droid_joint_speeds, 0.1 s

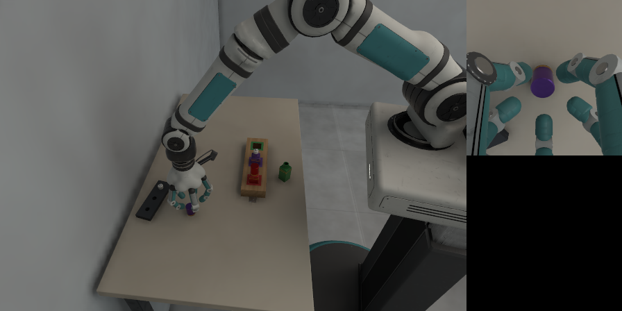R joints -17 52 90 0 39 -77, 617 169 64, -1 0 -100, -7 100 0, 47, tips 0 -31 146, 30 -10 147, 18 25 146, -19 25 147, -30 -10 146. Torso joints 804. Base. Camera 322 670 771, 22 -69 -68, -96 -29 -2

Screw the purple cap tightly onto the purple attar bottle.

[-0.06, 0.12, -0.09, -0.15, -0.03, -0.07, 0.71, 0.000, 0.000, 0.000, 0.000, 0.000, 0.000, 0.000, 0.000, 0.000, 0.000, 0.000, 0.000, 0.000, 0.000, 0.000, 0.000, 0.000, 0.000, 0.00]
